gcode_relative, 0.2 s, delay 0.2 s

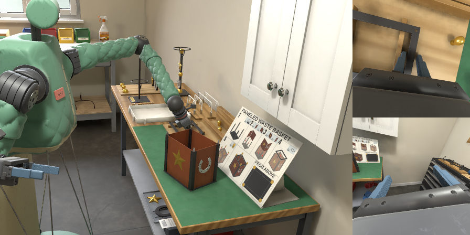R 346 -627 341, 100 3 -7, 6 -90 42, 110. L 702 376 31, 45 18 -87, 38 -93 0, 28. Camera 726 -1423 846, -6 93 -37, 100 8 5

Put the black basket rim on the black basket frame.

T1 G91 G1 X0.1 Y0.0 Z0.0
T2 G91 G1 X0.1 Y0.1 Z0.9 A0.0 B0.0 C0.0 S0.0
